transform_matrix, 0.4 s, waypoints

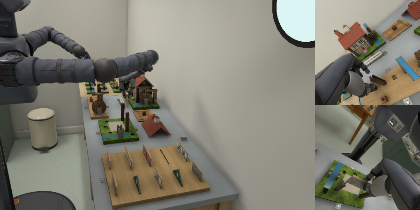R 533 -136 1045, -6 1 -100, -97 24 6, 0, tips 15 38 125, 16 54 126, 6 44 68, -10 41 61, -22 40 55. L 468 228 991, 0 0 -100, -100 10 0, 17, tips 15 -25 125, 15 -69 126, 7 -44 74, -10 -40 66, -21 -39 60. Base. Camera 184 -1264 1499, 39 84 -39, 92 -39 6
right matrix: -0.240 -0.969 -0.056 0.533 -0.971 0.240 0.005 -0.136 0.008 0.056 -0.998 1.045; gripper: 0.000; thumb: 0.015 0.038 0.125; index: 0.016 0.054 0.126; middle: 0.006 0.044 0.068; ring: -0.010 0.041 0.061; little: -0.022 0.040 0.055
left matrix: -0.096 -0.995 0.002 0.468 -0.995 0.096 -0.003 0.228 0.003 -0.002 -1.000 0.991; gripper: 0.017; thumb: 0.015 -0.025 0.125; index: 0.015 -0.069 0.126; middle: 0.007 -0.044 0.074; ring: -0.010 -0.040 0.066; little: -0.021 -0.039 0.060
base: 0.000 0.000 0.000

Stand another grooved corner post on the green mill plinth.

right matrix: -0.172 -0.983 -0.056 0.531 -0.985 0.172 0.001 -0.130 0.008 0.056 -0.998 1.030; thumb: 0.016 0.044 0.123; index: 0.017 0.048 0.124; middle: 0.006 0.044 0.069; little: -0.021 0.040 0.055
left matrix: -0.096 -0.995 0.001 0.467 -0.995 0.096 -0.002 0.227 0.002 -0.001 -1.000 0.990; gripper: 0.016
